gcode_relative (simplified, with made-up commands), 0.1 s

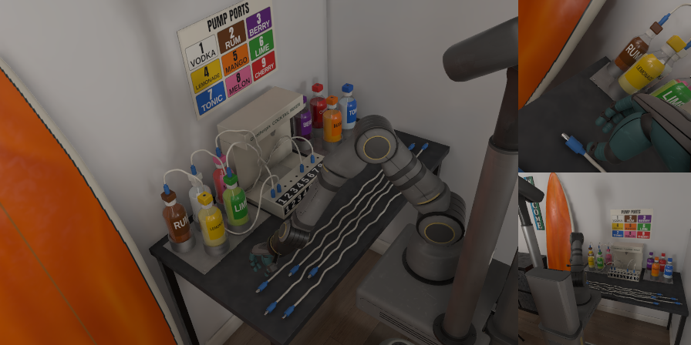R 442 241 74, 0 11 -99, 100 -2 0, 24, tips 13 21 104, 20 58 105, 5 58 105. Base. Camera -172 796 1072, 56 -55 -62, -75 -65 -11

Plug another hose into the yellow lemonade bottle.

G91 G1 X0.1 Y0.0 Z-11.4 A0.0 B0.0 C0.0 S23.6
